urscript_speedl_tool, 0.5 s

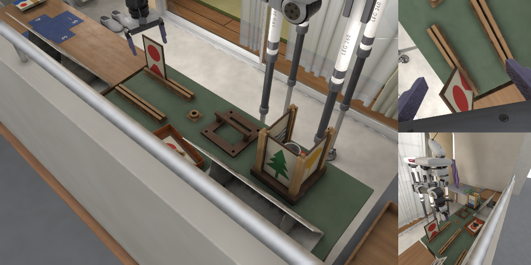R -221 808 1101, 11 99 -10, -88 5 -47, 110. Base. Camera 1060, -4 76 64, 100 5 0

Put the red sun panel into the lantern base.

speedl(in_tool([-0.062, -0.032, -0.047, -0.06, -0.26, -0.54]), a=5)
rq_move(0)
set_base([0.000, 0.000, 0.000])
